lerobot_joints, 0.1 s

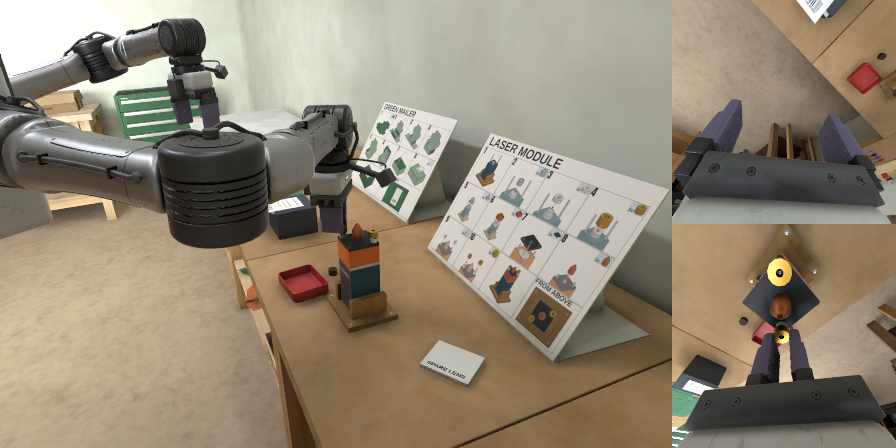R joints 65 83 -67 109 87 -89 -89, 418 -489 178, 0 0 -100, -91 -42 0, 16. L joints 103 6 -85 94 103 -95 89, 441 -80 330, 0 0 -100, 0 -100 0, 94. Torso joints 362. Base. Camera -128 -963 495, 69 60 -40, 63 -77 -6
{"right_j1.pos": 65.1, "right_j2.pos": 83.0, "right_j3.pos": -67.5, "right_j4.pos": 109.3, "right_j5.pos": 86.6, "right_j6.pos": -89.0, "right_j7.pos": -89.4, "right_grip.pos": 17, "left_j1.pos": 102.8, "left_j2.pos": 6.0, "left_j3.pos": -85.0, "left_j4.pos": 93.9, "left_j5.pos": 103.2, "left_j6.pos": -95.3, "left_j7.pos": 89.1, "left_grip.pos": 100, "t1.pos": 362.1, "forward.pos": 0.0, "left.pos": 0.0, "turn_left.pos": 0.0}

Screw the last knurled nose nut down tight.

{"right_j1.pos": 64.4, "right_j2.pos": 81.8, "right_j3.pos": -66.2, "right_j4.pos": 108.0, "right_j5.pos": 86.2, "right_j6.pos": -89.6, "right_j7.pos": -59.4, "right_grip.pos": 9, "left_j1.pos": 102.8, "left_j2.pos": 6.0, "left_j3.pos": -85.0, "left_j4.pos": 93.9, "left_j5.pos": 103.2, "left_j6.pos": -95.3, "left_j7.pos": 89.1, "left_grip.pos": 100, "t1.pos": 362.3, "forward.pos": 0.0, "left.pos": 0.1, "turn_left.pos": 0.0}
